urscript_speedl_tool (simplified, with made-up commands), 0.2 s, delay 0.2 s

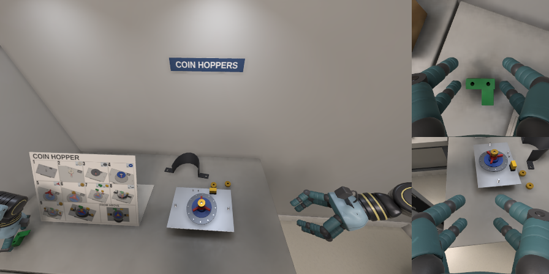R 274 435 180, -77 62 12, 15 0 99, 38, tips 19 -27 131, 19 27 131, -19 27 131, -19 -27 131. L -728 626 180, -51 85 -15, -28 0 96, 56, tips 19 36 131, 19 -36 131, -19 -36 131, -19 36 131. Base. Camera 663, 0 63 78, 100 0 0

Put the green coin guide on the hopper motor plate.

right: speedl(in_tool([0.000, 0.000, 0.000, 0.00, 0.00, 0.00]), a=5)
right: rq_move(169)
right: set_thumb([0.000, 0.000, 0.000])
right: set_index([0.000, 0.000, 0.000])
right: set_middle([0.000, 0.000, 0.000])
right: set_ring([0.000, 0.000, 0.000])
left: speedl(in_tool([-0.001, -0.001, 0.004, 0.00, 0.00, 0.00]), a=5)
left: rq_move(179)
left: set_thumb([0.000, -0.047, 0.000])
left: set_index([0.000, 0.047, 0.000])
left: set_middle([0.000, 0.047, 0.000])
left: set_ring([0.000, -0.046, 0.000])
set_base([0.000, 0.000, 0.00])
